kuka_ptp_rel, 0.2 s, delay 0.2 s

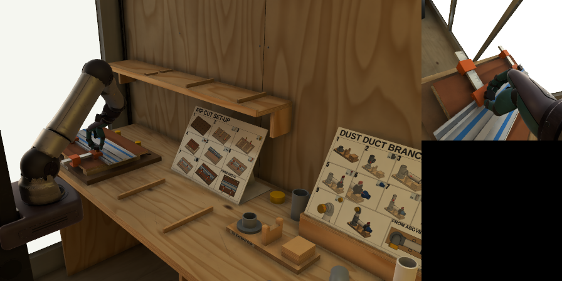R joints -13 47 32 83 18 51 -94, 435 381 103, 0 0 -100, -46 89 0, 22, tips 15 28 124, 23 64 126, 5 64 125, -10 40 61, -21 40 55. Torso joints 646. Base. Camera -333 -1229 811, 62 69 -37, 74 -67 -1

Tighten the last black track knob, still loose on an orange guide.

PTP_REL {A1 -0.19, A2 -2.23, A3 -0.62, A4 3.82, A5 2.62, A6 -6.49, A7 3.98}
GRIP(6.7)
SET_thumb({thumb_x 0.2, thumb_y -0.2, thumb_z 0.1})
SET_index({index_x 0.4, index_y 0.6, index_z -0.1})
SET_ring({ring_x 0.1, ring_y 0.9, ring_z -1.6})
SET_little({little_x -0.4, little_y 1.2, little_z -0.7})
